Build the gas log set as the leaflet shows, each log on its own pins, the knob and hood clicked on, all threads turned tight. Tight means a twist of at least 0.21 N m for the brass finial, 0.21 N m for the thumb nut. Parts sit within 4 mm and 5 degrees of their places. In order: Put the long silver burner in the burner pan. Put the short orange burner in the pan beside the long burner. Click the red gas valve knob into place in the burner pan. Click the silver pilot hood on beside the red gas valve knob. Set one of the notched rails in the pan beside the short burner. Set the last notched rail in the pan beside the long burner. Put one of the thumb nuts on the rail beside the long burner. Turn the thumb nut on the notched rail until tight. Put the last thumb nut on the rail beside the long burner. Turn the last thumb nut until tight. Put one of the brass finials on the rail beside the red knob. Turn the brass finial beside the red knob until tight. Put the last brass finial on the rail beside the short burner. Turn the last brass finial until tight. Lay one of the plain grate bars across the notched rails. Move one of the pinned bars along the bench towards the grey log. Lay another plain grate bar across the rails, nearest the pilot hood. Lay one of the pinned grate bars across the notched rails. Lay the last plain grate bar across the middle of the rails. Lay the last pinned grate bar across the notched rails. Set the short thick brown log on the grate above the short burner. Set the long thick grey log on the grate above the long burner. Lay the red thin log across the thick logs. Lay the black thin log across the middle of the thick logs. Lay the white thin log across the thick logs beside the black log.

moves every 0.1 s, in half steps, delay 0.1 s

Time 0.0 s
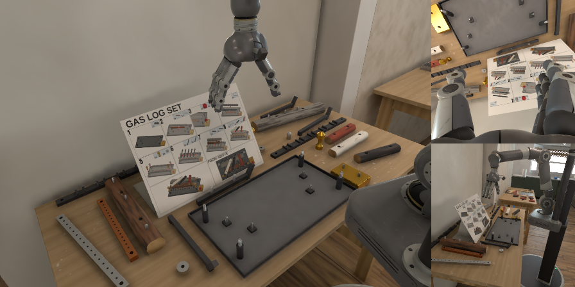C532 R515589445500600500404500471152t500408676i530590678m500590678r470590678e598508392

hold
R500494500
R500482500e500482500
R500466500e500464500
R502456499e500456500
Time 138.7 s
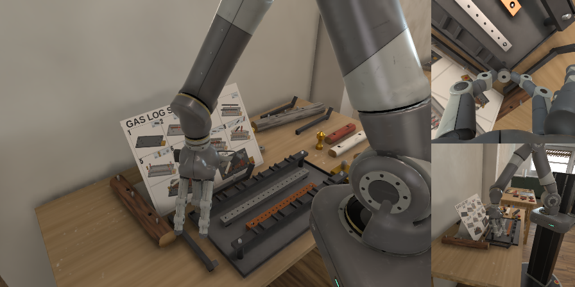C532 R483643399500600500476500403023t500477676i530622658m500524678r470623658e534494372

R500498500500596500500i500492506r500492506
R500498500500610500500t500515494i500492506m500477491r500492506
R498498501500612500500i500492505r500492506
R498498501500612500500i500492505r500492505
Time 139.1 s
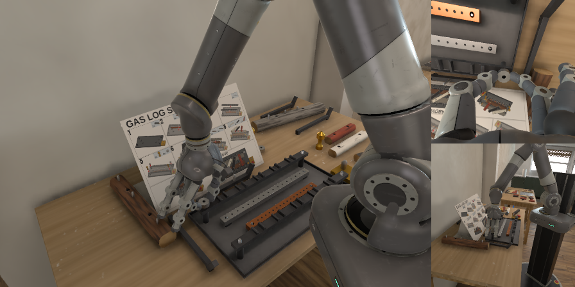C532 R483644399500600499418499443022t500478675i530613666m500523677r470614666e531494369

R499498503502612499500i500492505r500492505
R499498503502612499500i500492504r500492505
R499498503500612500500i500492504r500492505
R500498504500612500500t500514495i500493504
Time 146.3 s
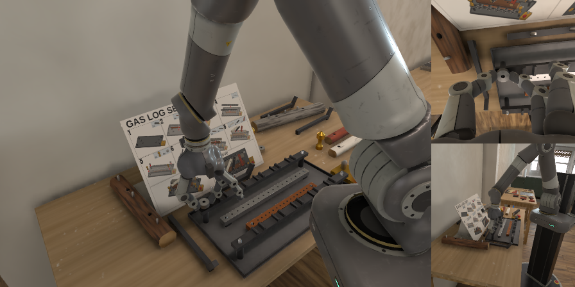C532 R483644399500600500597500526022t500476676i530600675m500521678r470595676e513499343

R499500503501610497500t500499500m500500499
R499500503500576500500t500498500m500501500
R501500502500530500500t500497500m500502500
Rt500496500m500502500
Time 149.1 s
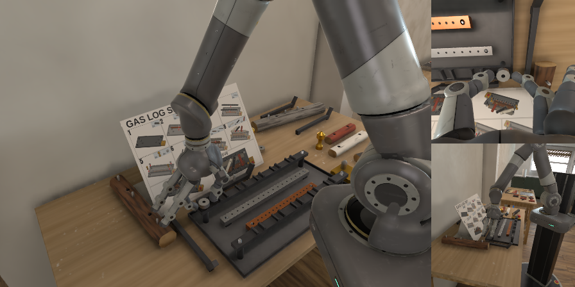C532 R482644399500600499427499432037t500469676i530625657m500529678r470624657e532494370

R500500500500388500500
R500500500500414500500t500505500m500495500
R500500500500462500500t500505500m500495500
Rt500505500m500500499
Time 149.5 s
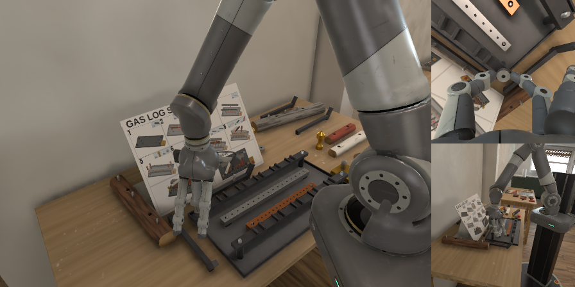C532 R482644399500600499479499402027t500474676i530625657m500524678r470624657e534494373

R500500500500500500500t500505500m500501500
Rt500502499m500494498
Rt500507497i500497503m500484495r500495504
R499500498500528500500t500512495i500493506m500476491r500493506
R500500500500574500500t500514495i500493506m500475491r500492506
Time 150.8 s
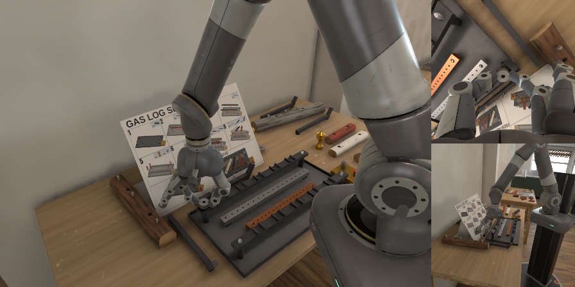C532 R482644399499600499409500541022t500476675i530603672m500521678r470602673e527494363

R499500503502612499500i500494503r500494503
R501500502502612499500i500494503
R501500502500612500500
R501500502500612500500
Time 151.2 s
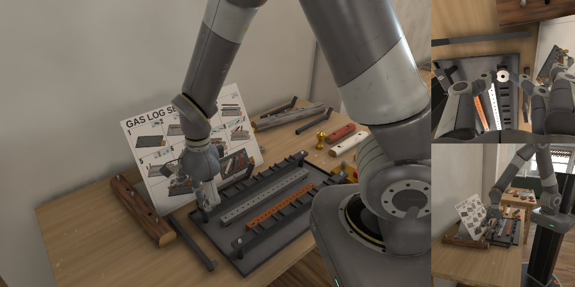C532 R482644399500600500463500593022t500476676i530597675m500521678r470596676e523495358

R501500502500610500500
R501500502500612500500
R501500502502612499500
R501500502501612497500
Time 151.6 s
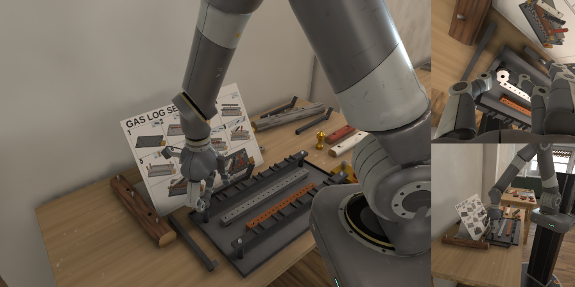C532 R483644399500600500547500588022t500476676i530595676m500521678r470596676e519496352

R501500502499612498500
R501500502500612500500
R500500500500612500500t500508497m500489496r500499500
R500500500500612500500t500499500m500499500r500501500
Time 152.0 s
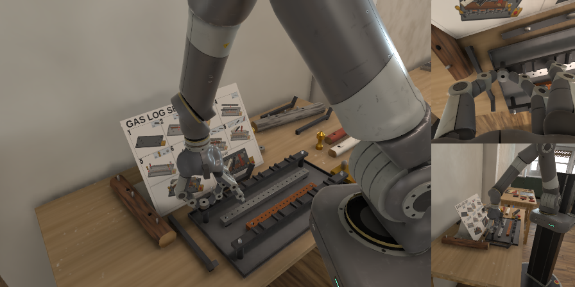C532 R483644399500600500600500509022t500476676i530595676m500521678r470595676e511500342

R501500502502586499500t500498500m500501500r500501500
R501500502502538499500t500497500m500502500
R500500500500508500500t500496500m500503500r500499500
Rt500495500i500508496m500505500r500507496
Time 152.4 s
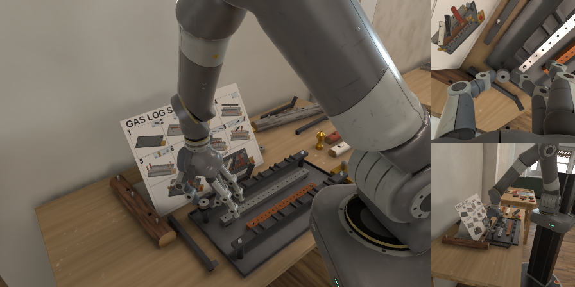C532 R483644399500600500595500470028t500473676i530595676m500524678r470596676e508502337

Ri500517491m500505500r500516491
Ri500520488r500517490
R500500500500484500500t500499500i500519487r500516489
R500500500500442500500r500513490
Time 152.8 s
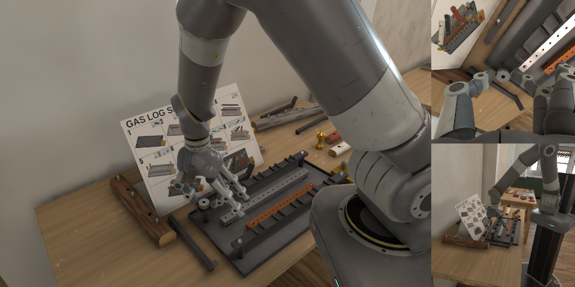C532 R482644399500600500597500475037t500469676i530615665m500529678r470613666e508502338

R500500500500404500500i500509492r500511491
R501500502500388500500
R500500500500388500500i500504497
R500500500500388500500
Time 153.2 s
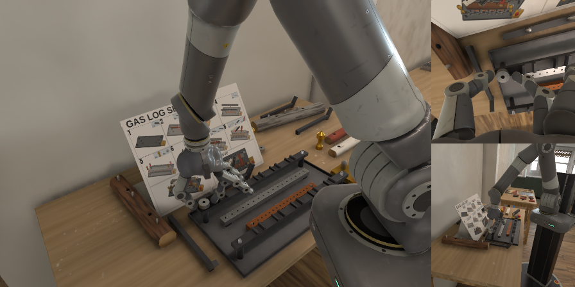C532 R482644399500600501585499553037t500469676i530624658m500529678r470624658e514498346

R502500499500388500500r500501499
R500500500500388500500
R500498500500388500500
R500498500500388500500
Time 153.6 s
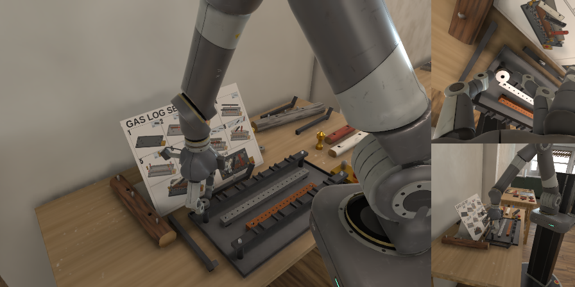C532 R482644399500600501513499599037t500469676i530625657m500529678r470624657e520495353

R502500499500390500500
R500500500500390500500
R500500500500388500500
R500500500500388500500
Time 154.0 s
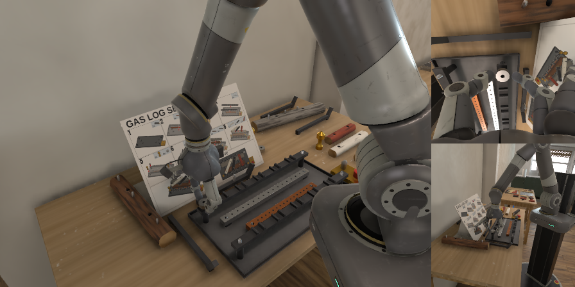C532 R482644399499600501441499581037t500469676i530625657m500529678r470625657e524494358

R502500499499388498500
R500500500499388498500
R500500500498388501500
R500500500498390501500
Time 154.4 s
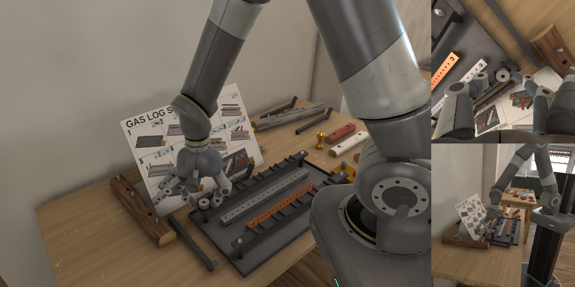C532 R482644399499600500400499495037t500469676i530625657m500529678r470625657e528494365

R500500500500390500500t500505500m500495500
R500500500500388500500
R500500500500402500500t500505500m500495500
R500500500500446500500t500505500m500495500
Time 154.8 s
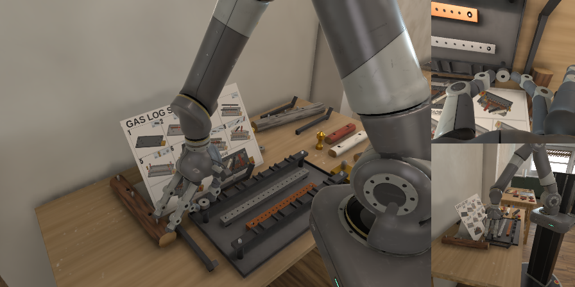C532 R482644399500600500436499423029t500473676i530625657m500525678r470625657e532494370

R500500500t500505500m500495500
Rt500502499m500496498
Rt500518493i500497503m500472488r500496504
R500500500500516500500t500532484i500493506m500453472r500493506
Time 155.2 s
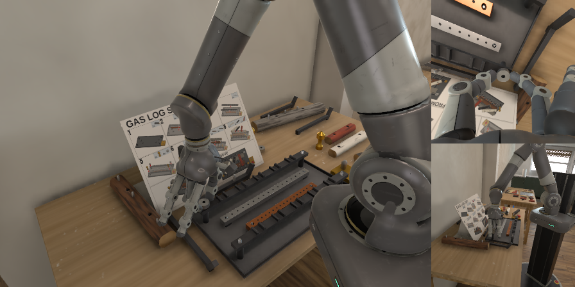C532 R482644399500600499441499419024t500475676i530624657m500523678r470624657e532494371

R500500500500558500500t500539478i500493506m500444462r500493506
R500498500500598500500t500538479i500492506r500492506
R500498500500612500500i500492506r500492506
R500498500500614500500i500492506r500492506
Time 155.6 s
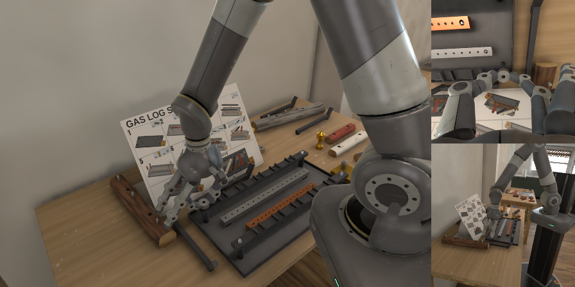C532 R482644399499600499405499470021t500477675i530615665m500521677r470615665e529494367

R500496500500612500500i500492505r500492505
R498498501500612500500i500492505r500492505
R498498501502614499500i500493504r500492505
R498496501502598499500i500492504r500492505
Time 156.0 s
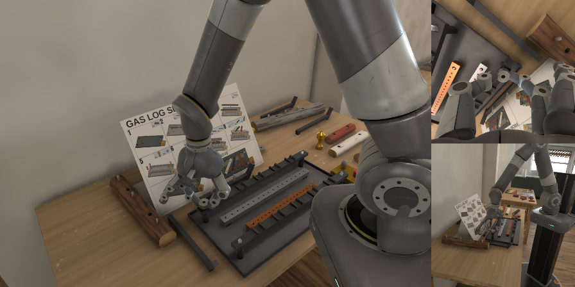C532 R483644399499600500411499545021t500477675i530606671m500521677r470606670e527494363

R498496501500554500500r500493504
Ri500494503
Ri500494503
hold
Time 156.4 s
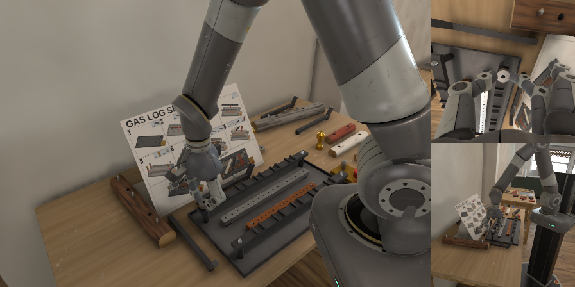C532 R483644399499600501432499574021t500477675i530598675m500521677r470599675e525494360

R499498503500504500500r500498501
R499498503500518500500
R499496503500530500500
R499496503500536500500
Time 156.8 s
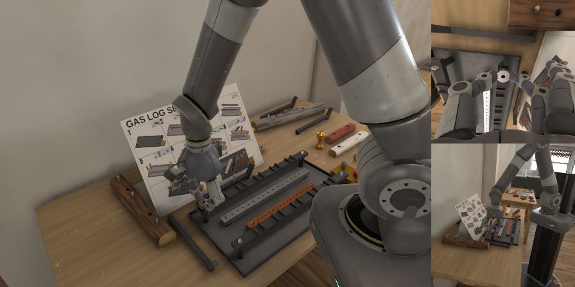C532 R483644399499600501443499582021t500477675i530595676m500521677r470597676e524494359

R498498501500536500500
R499498503500536500500
R499496503499536498500
R499496503499538498500
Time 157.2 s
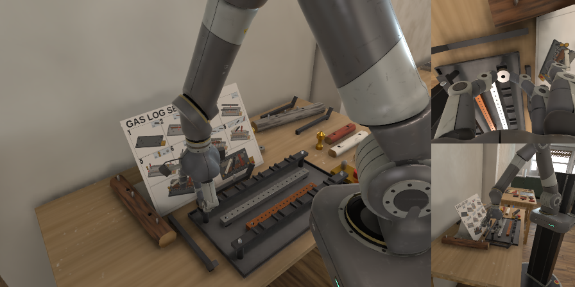C532 R483644399500600501469499595021t500477675i530595676m500521677r470597676e522495357

R499498503500538500500
R499498503500536500500
R499496503500536500500
R499496503500536500500
